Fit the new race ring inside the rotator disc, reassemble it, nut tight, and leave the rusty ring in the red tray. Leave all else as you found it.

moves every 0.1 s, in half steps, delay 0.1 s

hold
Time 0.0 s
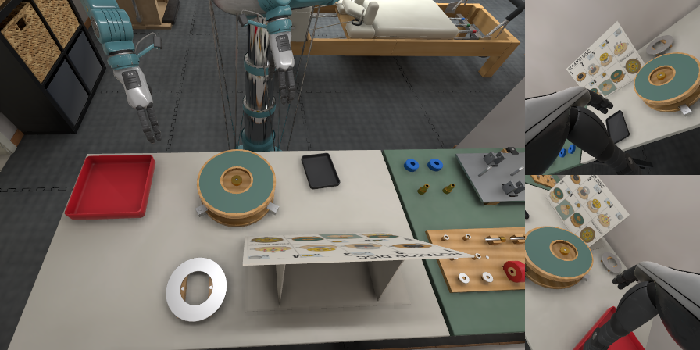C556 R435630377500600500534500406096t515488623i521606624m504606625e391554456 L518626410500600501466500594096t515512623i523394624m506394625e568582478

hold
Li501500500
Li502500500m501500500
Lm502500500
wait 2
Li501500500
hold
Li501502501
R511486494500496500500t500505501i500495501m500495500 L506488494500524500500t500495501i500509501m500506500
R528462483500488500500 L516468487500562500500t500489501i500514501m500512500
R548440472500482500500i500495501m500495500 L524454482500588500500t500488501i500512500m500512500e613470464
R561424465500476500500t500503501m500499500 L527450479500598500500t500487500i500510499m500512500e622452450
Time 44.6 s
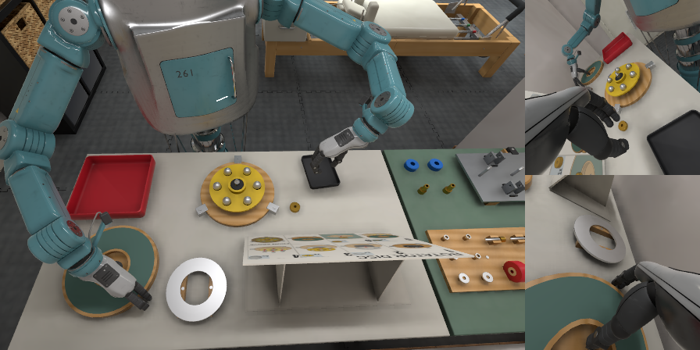C556 R427681286492599506579510439094t515495624i521601626m505607626e367627353 L551650359500600500595500531032t515477624i523430626m506430625e581606433

Rm499500500
Rm499499500
hold
Rm500498501
Rm500498501
R500488500m500497501 L480504500500484500500
R500470500 L452512497500460500500
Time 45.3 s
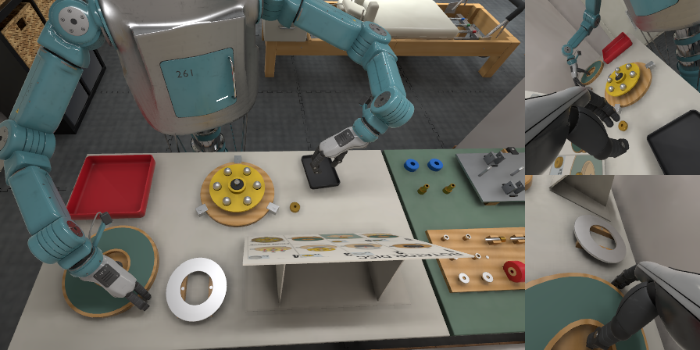C556 R427681286492599506579510439091t515496624i521598625m504607625e367627353 L551650359500600500595500532032t515477624i523430626m506430625e581606433

R500442500m500498500 L431518498499440499500
R500420503500504500500m500498500 L421520499499432499500
R504412516500520500500m500497500 L417520498499430501500
R508416534503540500500m500496500 L415520496497432503500
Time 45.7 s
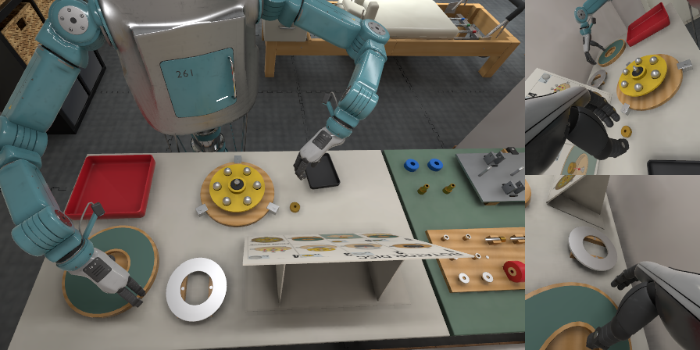C556 R427671287491599506578511439090t515496624i521598625m504604625e365623352 L539654358502600501577498563032t515477624i523430626m506430625e582607438

R511432548504554501500m500495500e479480504 L417522498497432503500
R511450554504560501500m500495500 L417522498499430501500
R512466555504562501500m500497500 L417520495499430501500
R512478555506564503500 L418520494499428501500
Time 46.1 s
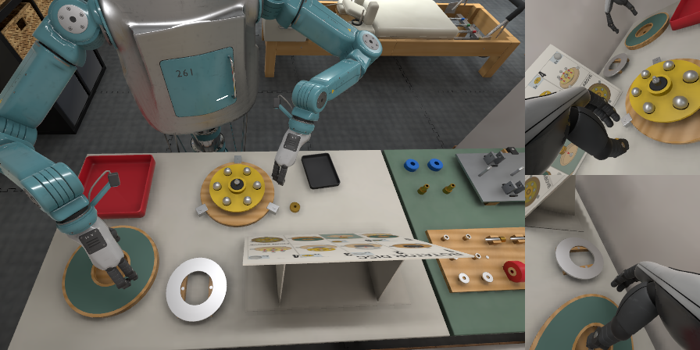C556 R429656296494599510553512416087t515496624i521598625m504599625e361619352 L522658358501600501538499592032t515477624i523430626m506430625e579613435

R514488557506564503500 L427528494499434501500
R514496557504564501500 L436544495499442501500
R512500555506562500500 L456552498500460500500e444552468
R512500555506560500500e535518490 L479548501
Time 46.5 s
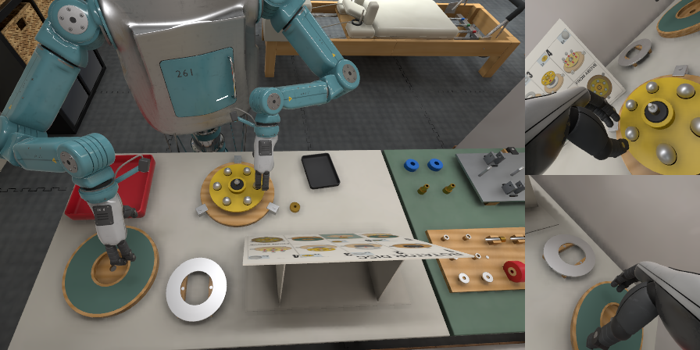C556 R432653309499599515504515401086t515496624i521598625m504598625e365623352 L505666357499600500489500599032t515477624i523430626m506430625e565628423

R510500541503546500500e524502488 L496534501499496499500
L501516501
R501502504
R500502500503500500500
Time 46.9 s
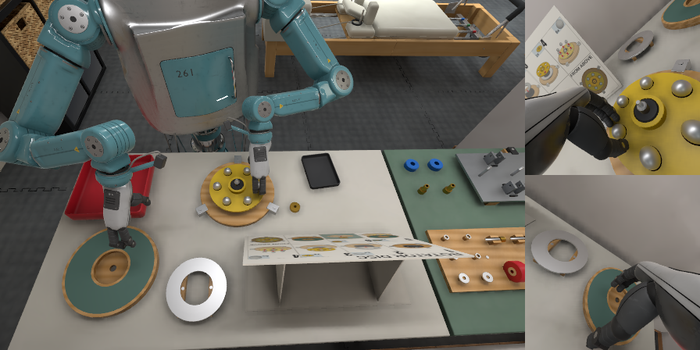C556 R433653316504599516479517404086t515496624i521598625m504598625e370625350 L504672357500600500484500599032t515477624i523430626m506430625e561632422

hold
hold
Lt500497500i500504500m500503500
Lt500492500i500506500m500505500
Lt500496500
